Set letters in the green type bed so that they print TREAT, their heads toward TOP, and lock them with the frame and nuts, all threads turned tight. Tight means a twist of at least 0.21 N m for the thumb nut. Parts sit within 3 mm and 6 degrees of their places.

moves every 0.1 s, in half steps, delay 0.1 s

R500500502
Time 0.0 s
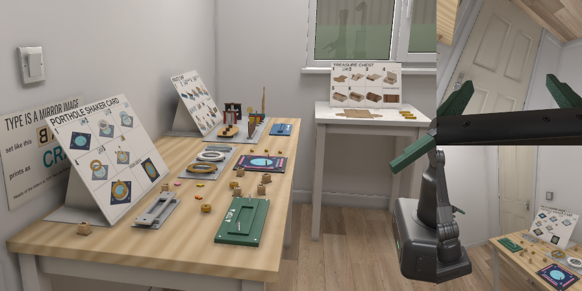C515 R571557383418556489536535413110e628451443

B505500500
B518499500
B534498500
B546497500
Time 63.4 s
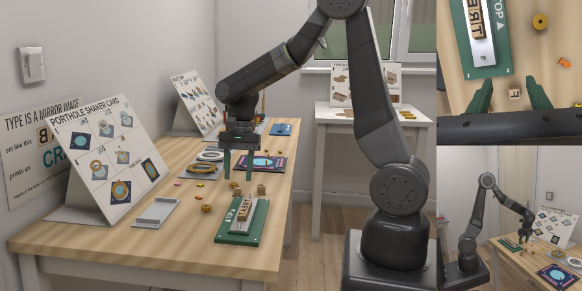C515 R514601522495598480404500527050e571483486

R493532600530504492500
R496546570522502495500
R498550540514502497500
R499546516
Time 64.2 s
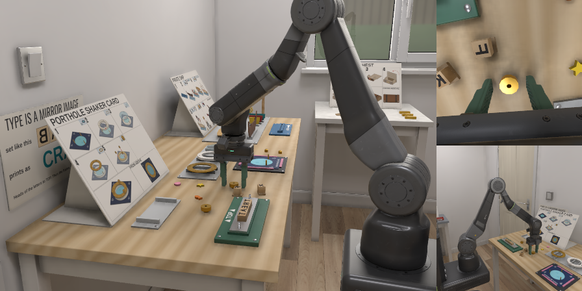C515 R512614543500600500405500530050e558490496

R502498500500502500468
hold
hold
hold
hold
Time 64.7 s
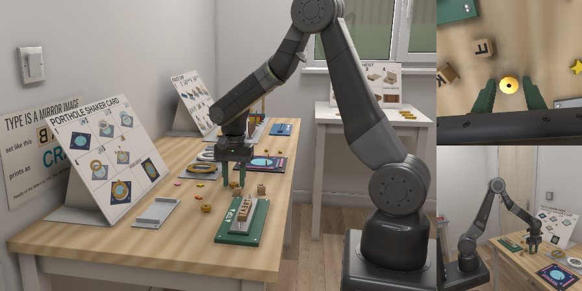C515 R512614543500600500405500531029e558490496

hold
hold
R502494498
R502476498500496500500
R502454494500488500500
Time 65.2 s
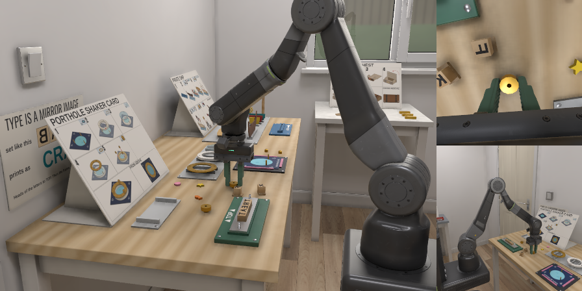C515 R512613543500600500405500531027e559490495

R507436472500464500500
R513430449500440500500
R520448425500424500500
R525472409500418500500
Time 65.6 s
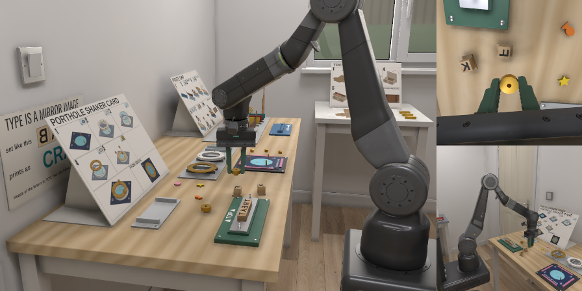C515 R514600535500600500400500498027e567485488

R527490401500420500500
R525498405498428500500
R522506417498446500500
R519512433498464500500
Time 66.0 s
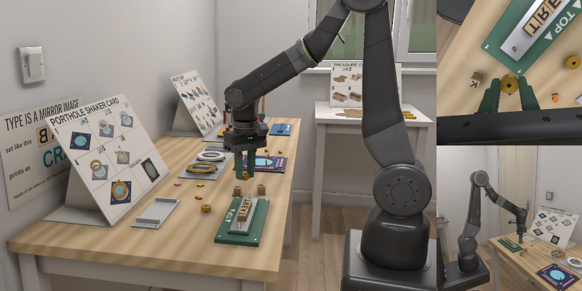C515 R519598515500600501417500444027e578480478

R512520457498482500500
R505524476
R503516490
hold
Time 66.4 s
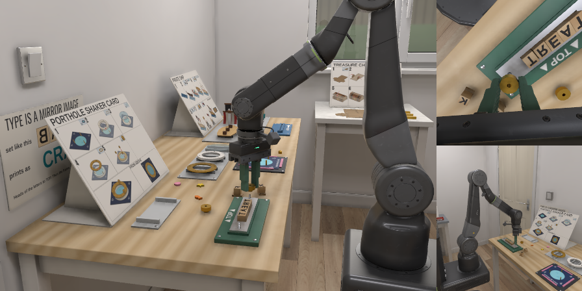C515 R521603506501600500424500435027e580480475

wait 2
R500500500
R500504500
R500508500
R500510500
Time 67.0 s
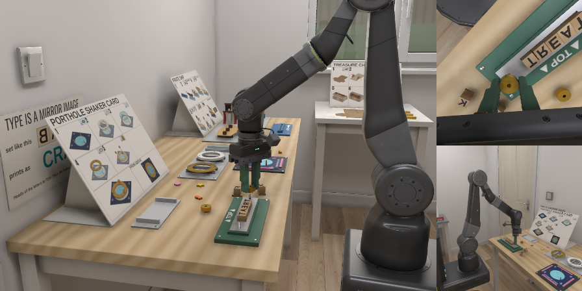C515 R522603506500600500424500435027e579480475

R500510500
R500510500
R502510500
R502510500
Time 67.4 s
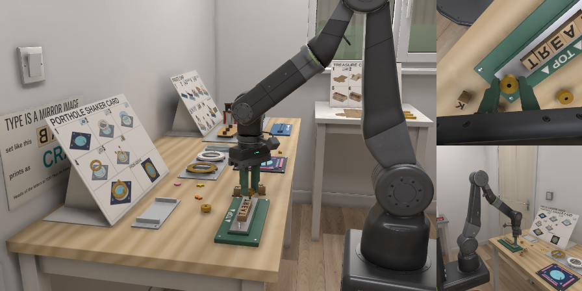C515 R521606506500600500424500435027e577480475

R502510500502508500500
R502506498502546500500
R502502500500588502500
R502502498500608500500
